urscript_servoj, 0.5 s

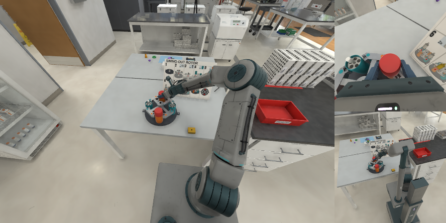R joints 17 46 44 103 -135 -7 -93, 647 265 115, 41 62 -67, 84 -55 0, 58. Torso joints 532. Base. Head 6 50. Camera 1 159 689, 64 7 -77, 11 -99 0
servoj([0.3021, 0.8012, 0.7612, 1.8035, -2.3596, -0.1309, -1.6223])
rq_move(120)
set_torso([0.532])
set_base([0.000, 0.000, 0.0000])
set_head([0.1053, 0.8709])

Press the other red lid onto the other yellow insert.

servoj([0.2981, 0.7899, 0.7552, 1.8035, -2.3568, -0.1392, -1.6162])
rq_move(143)
set_base([0.000, 0.000, -0.0005])
